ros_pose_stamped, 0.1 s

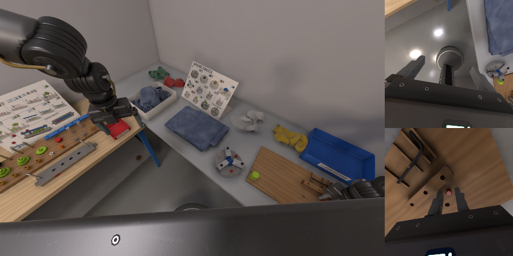R 177 -668 36, -1 1 -100, -92 -39 0, 28. L 431 238 369, 0 0 -100, 22 -97 0, 110. Base. Camera 125 -5 760, 60 -3 -80, -6 -100 0
right_pose: {position: {x: 0.1773, y: -0.6683, z: 0.0361}, orientation: {x: -0.833, y: 0.554, z: 0.004, w: 0.001}}
right_gripper: {position: 0.0283}
left_pose: {position: {x: 0.4314, y: 0.2375, z: 0.3690}, orientation: {x: 0.994, y: 0.112, z: -0.001, w: 0.001}}
left_gripper: {position: 0.1100}
base: {forward: 0.0000, left: 0.0000, turn_left: 0.000}

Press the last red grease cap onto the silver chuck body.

right_pose: {position: {x: 0.1773, y: -0.6687, z: 0.0350}, orientation: {x: -0.833, y: 0.554, z: 0.003, w: 0.001}}
left_pose: {position: {x: 0.4310, y: 0.2381, z: 0.3690}, orientation: {x: 0.994, y: 0.112, z: -0.001, w: 0.001}}
base: {forward: 0.0000, left: -0.0001, turn_left: 0.000}
